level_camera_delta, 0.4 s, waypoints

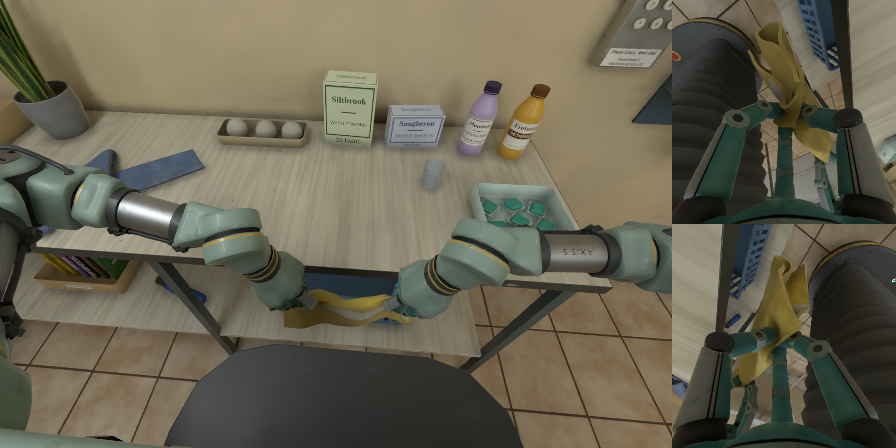R 116 547 249, -28 95 12, -9 9 -99, 3, tips 0 -19 143, 1 -1 145, -8 -2 148. L -67 548 262, 30 95 7, 6 -9 99, 11, tips 0 20 144, 11 -1 144, -9 -3 144. Base. Head 5 50. Camera 1452, 0 77 64, 100 0 0

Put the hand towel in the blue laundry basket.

R500500501501500502532t500523487i467483466m540484462 L500499501501500498511t500476486i465515472m529515475 B500500500
